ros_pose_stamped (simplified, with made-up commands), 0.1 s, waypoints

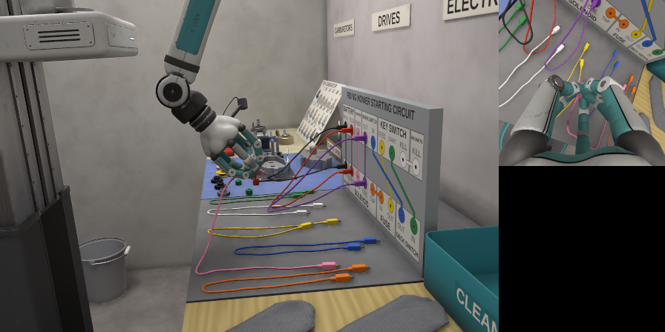R 431 16 161, 65 7 -76, -26 -92 -30, 6, tips 0 -10 142, 8 -3 141, 5 7 141, -4 13 143, -12 -9 143. Base. Camera 375 -941 416, 4 97 -25, 100 -6 -6
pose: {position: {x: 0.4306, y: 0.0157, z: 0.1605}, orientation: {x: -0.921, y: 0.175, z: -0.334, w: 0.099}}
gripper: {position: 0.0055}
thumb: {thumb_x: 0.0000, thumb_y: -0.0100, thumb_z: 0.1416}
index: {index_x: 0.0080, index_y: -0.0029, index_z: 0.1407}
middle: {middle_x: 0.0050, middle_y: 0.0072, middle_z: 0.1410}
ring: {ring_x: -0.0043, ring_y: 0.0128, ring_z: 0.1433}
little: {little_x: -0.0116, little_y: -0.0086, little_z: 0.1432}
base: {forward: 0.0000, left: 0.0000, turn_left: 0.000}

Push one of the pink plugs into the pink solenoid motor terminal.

pose: {position: {x: 0.4421, y: 0.0839, z: 0.1829}, orientation: {x: -0.920, y: 0.176, z: -0.334, w: 0.101}}
gripper: {position: 0.0000}
thumb: {thumb_x: 0.0000, thumb_y: -0.0033, thumb_z: 0.1373}
index: {index_x: -0.0043, index_y: 0.0013, index_z: 0.1324}
middle: {middle_x: -0.0021, middle_y: -0.0031, middle_z: 0.1320}
ring: {ring_x: 0.0030, ring_y: -0.0036, ring_z: 0.1320}
little: {little_x: 0.0035, little_y: 0.0014, little_z: 0.1321}
base: {forward: -0.0005, left: -0.0003, turn_left: 0.000}
